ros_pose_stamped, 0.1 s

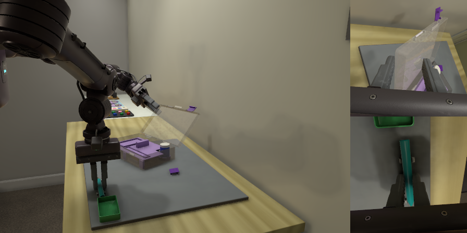R 347 -256 25, 0 0 -100, -99 11 0, 12. L 656 78 148, 42 -77 -48, -45 -64 62, 42. Base. Camera 218 -971 375, 43 87 -22, 90 -44 1
right_pose: {position: {x: 0.3468, y: -0.2557, z: 0.0253}, orientation: {x: -0.667, y: 0.745, z: 0.000, w: 0.001}}
right_gripper: {position: 0.0118}
left_pose: {position: {x: 0.6557, y: 0.0784, z: 0.1479}, orientation: {x: 0.852, y: -0.120, z: 0.305, w: 0.408}}
left_gripper: {position: 0.0423}
base: {forward: 0.0000, left: 0.0000, turn_left: 0.000}

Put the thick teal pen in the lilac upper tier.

right_pose: {position: {x: 0.3475, y: -0.2550, z: 0.0436}, orientation: {x: -0.674, y: 0.739, z: 0.001, w: 0.000}}
right_gripper: {position: 0.0093}
left_pose: {position: {x: 0.6559, y: 0.0784, z: 0.1478}, orientation: {x: 0.852, y: -0.120, z: 0.305, w: 0.409}}
base: {forward: 0.0000, left: 0.0001, turn_left: 0.000}
